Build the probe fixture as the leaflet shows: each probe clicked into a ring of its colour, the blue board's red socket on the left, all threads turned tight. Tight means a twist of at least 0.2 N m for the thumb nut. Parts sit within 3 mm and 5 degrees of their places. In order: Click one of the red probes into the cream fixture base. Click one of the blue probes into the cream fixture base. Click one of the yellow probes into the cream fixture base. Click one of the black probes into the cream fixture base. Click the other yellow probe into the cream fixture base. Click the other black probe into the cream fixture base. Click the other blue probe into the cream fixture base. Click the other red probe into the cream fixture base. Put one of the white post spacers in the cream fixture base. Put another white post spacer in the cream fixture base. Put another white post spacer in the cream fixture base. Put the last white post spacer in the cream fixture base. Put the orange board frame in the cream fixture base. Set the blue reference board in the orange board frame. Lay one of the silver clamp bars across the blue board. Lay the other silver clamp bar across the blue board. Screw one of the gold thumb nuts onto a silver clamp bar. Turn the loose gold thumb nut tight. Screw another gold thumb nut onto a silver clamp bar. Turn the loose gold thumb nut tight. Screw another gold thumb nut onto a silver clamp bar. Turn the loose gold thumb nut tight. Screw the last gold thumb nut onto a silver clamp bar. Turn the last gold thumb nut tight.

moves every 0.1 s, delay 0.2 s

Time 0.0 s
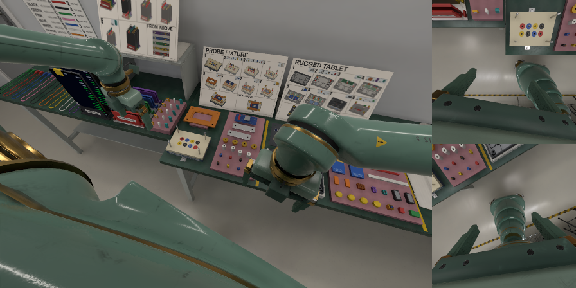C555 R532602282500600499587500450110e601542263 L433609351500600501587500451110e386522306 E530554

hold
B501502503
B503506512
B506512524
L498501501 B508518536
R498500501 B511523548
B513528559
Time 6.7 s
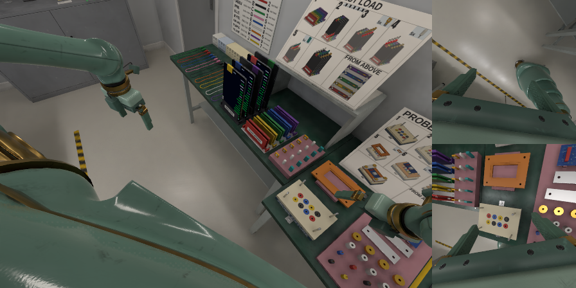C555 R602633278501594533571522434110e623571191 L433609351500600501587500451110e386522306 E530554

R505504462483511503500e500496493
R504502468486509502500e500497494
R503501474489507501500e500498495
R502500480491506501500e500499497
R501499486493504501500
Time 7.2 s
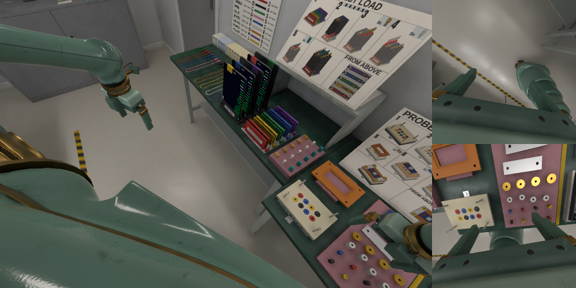C555 R605636259500600506555505417110e623569187 L433609351500600501587500451110e386522306 E530554

R500500492
R500500497
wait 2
E493500
E473500
E442499
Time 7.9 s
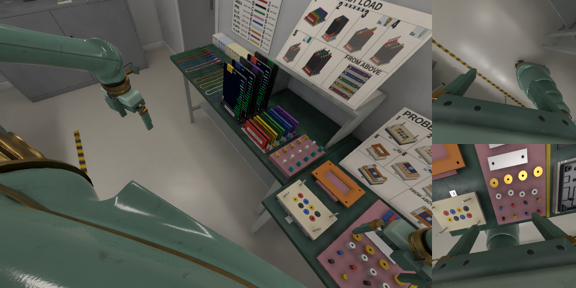C555 R605636256500600500552500415110e623569186 L433609351500600501587500451110e386522306 E530554

E408498
E378498
E358498
E348498
E352498
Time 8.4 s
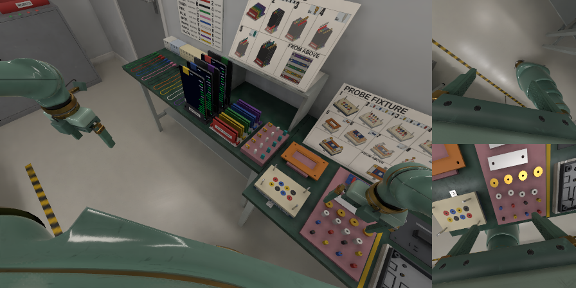C554 R588636293500600500581500441110e631569236 L392609317500600501599500487110e366522257 E507554

E368498
E395498
E430499
hold
hold
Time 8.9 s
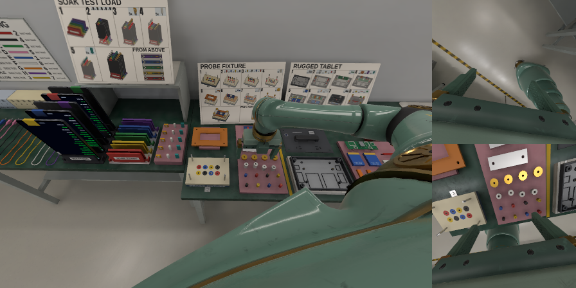C554 R526636335500600500600500507110e596569319 L362610226499600501584500554110e380522164 E467553

hold
hold
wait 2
R500501500
R502506500
R505512499500500500471
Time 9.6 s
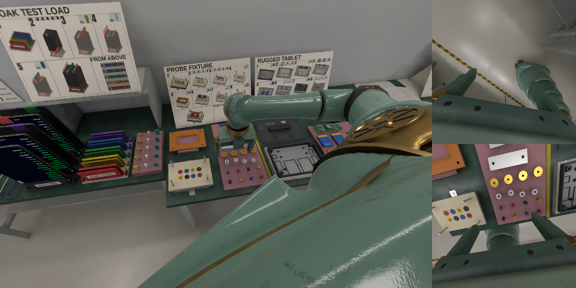C554 R517636336500600500599500516110e588569327 L363610214499600501579500562110e387522153 E462553

R509522499
R512530499500501499460
R514537499500501499460
R515540499500500500469
R513537499
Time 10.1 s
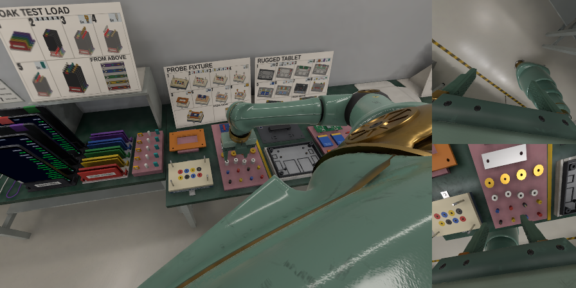C554 R521646336501600499599499515042e589573324 L363610214499600501579500562110e387522153 E462553

R509528499501500500500
R504518499
R501510500
hold
hold
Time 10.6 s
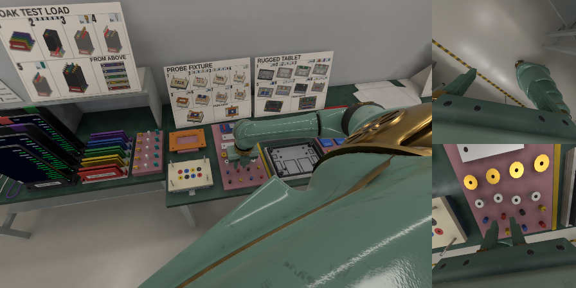C554 R525662336501600500599499515024e589577321 L363610214499600501579500562110e387522153 E462553

hold
hold
R500504499
R499508499
R499512499499500500500
R500514500
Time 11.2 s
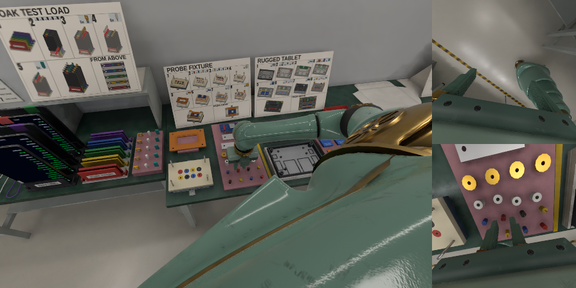C554 R525663336501600500599499515024e589578321 L363610214499600501579500562110e387522153 E462553

R500512500
R500508499
R501505500
R500503500
hold
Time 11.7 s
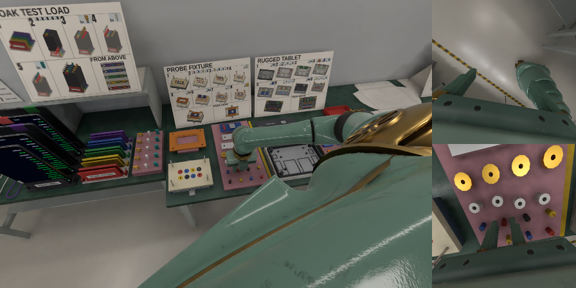C554 R525669335501600499599499515024e587581320 L363610214499600501579500562110e387522153 E462553

hold
R500500500500500501476
hold
hold
hold
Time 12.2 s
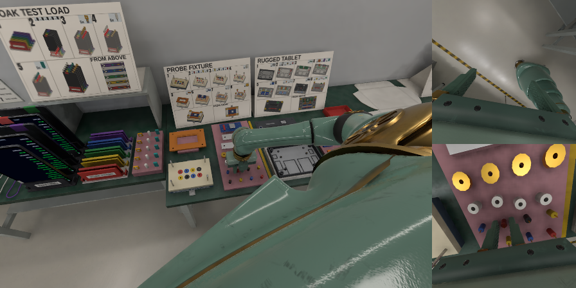C554 R525670335500600499599500515011e587581319 L363610214499600501579500562110e387522153 E462553

hold
hold
R500492500
R500483500
R499471500
R496463499
